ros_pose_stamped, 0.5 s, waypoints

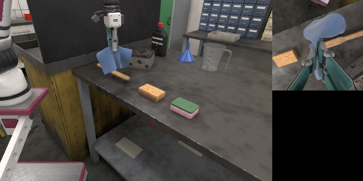R 371 -501 1054, 0 -1 -100, 91 41 0, 2. Camera -402 -585 1281, 86 -2 -50, -2 -100 1
pose: {position: {x: 0.3708, y: -0.5006, z: 1.0544}, orientation: {x: 0.542, y: 0.840, z: -0.004, w: 0.004}}
gripper: {position: 0.0024}

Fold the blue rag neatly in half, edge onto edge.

pose: {position: {x: 0.3568, y: -0.4450, z: 1.0480}, orientation: {x: 0.684, y: 0.730, z: -0.001, w: 0.002}}
gripper: {position: 0.0049}
